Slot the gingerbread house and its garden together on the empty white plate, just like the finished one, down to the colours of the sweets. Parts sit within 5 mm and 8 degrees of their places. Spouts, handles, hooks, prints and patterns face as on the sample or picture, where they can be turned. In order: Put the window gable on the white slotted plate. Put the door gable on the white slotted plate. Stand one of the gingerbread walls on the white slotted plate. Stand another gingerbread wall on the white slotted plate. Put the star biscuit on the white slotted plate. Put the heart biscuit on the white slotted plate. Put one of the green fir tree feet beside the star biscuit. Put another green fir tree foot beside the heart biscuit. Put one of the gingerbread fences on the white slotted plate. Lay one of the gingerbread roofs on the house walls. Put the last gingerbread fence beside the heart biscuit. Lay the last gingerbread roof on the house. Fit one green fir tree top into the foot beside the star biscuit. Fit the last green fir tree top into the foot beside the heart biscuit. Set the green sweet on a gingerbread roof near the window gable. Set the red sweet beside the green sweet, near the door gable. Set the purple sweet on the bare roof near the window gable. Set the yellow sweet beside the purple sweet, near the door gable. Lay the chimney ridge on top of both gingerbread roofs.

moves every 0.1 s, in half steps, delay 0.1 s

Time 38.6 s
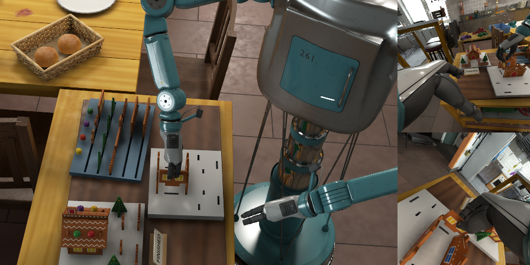C547 R512868553500600499503499400002t515539624i521556625m504556625e494771628 L573841502480587546592500539096t515512623i521394624m504394625e672787511

R500536500
R500522500
hold
hold
hold
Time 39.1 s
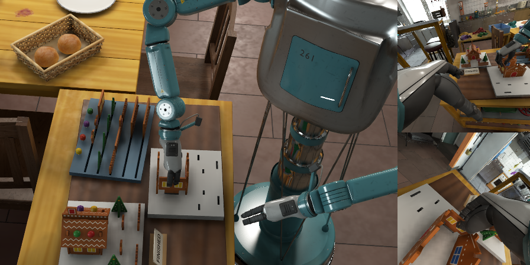C547 R512875553500600499503499400002t515539624i521556625m504556625e496777627 L573841502480587546592500539096t515512623i521394624m504394625e672787511

hold
R500502500
R500504500500500502500
R500506500
R500508500
R500510498
R500512500
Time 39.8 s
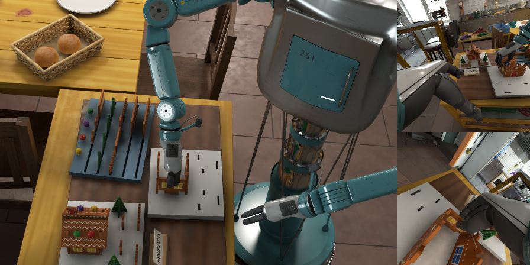C547 R512877553499600499503499400002t515539624i521556625m504556625e496778627 L573841502480587546592500539096t515512623i521394624m504394625e672787511

hold
R500502500
hold
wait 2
R500504500
R500510500
